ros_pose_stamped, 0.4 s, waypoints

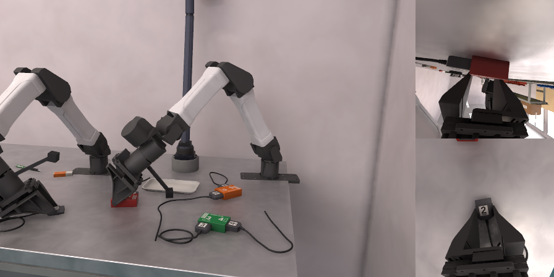R 395 -300 18, -19 48 -86, 92 38 1, 34. L 324 -149 16, 9 -75 -65, 99 11 1, 45. Camera 1211 153 411, -97 -6 -24, -6 100 1
right_pose: {position: {x: 0.3947, y: -0.2996, z: 0.0175}, orientation: {x: -0.534, y: -0.803, z: -0.151, w: 0.218}}
right_gripper: {position: 0.0338}
left_pose: {position: {x: 0.3236, y: -0.1487, z: 0.0157}, orientation: {x: 0.607, y: 0.676, z: -0.276, w: 0.315}}
left_gripper: {position: 0.0446}

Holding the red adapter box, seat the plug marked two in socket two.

right_pose: {position: {x: 0.3960, y: -0.2992, z: 0.0339}, orientation: {x: -0.535, y: -0.805, z: -0.153, w: 0.206}}
right_gripper: {position: 0.0238}
left_pose: {position: {x: 0.3247, y: -0.1493, z: 0.0304}, orientation: {x: 0.609, y: 0.677, z: -0.273, w: 0.310}}
left_gripper: {position: 0.0346}
